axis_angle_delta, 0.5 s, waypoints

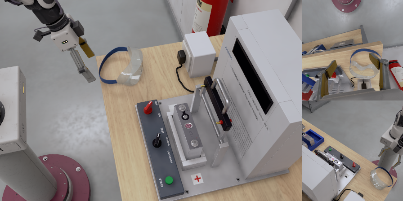R 406 71 954, 33 -18 -92, 8 98 -17, 116. Camera 448 -607 1729, 13 54 -83, 97 -23 0

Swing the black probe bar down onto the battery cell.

position: 4.6 -5.3 4.0; rotation: 0.40 -0.61 -0.69 23.9; gripper: 3.6
